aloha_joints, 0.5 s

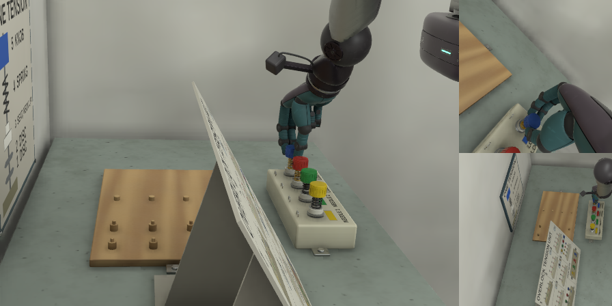R joints -43 62 -30 133 63 -12 37, 346 -58 76, 0 0 -100, 30 -95 0, 15, tips 15 31 124, 23 62 125, 6 61 125, -10 43 56, -22 42 51. Torso joints 842. Base. Camera 510 1062 423, -4 -95 -30, -100 3 5
[-0.747, 1.077, -0.524, 2.322, 1.095, -0.203, 0.646, 0.16, 0.015, 0.031, 0.124, 0.023, 0.062, 0.125, 0.006, 0.061, 0.125, -0.010, 0.043, 0.056, -0.022, 0.042, 0.051, 0.842, 0.000, 0.000, 0.000]

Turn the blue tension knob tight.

[-0.483, 1.027, -0.344, 2.417, 0.584, -0.589, 0.684, 0.26, 0.015, 0.026, 0.124, 0.023, 0.067, 0.126, 0.006, 0.065, 0.125, -0.010, 0.043, 0.056, -0.021, 0.041, 0.052, 0.842, 0.000, 0.000, 0.000]
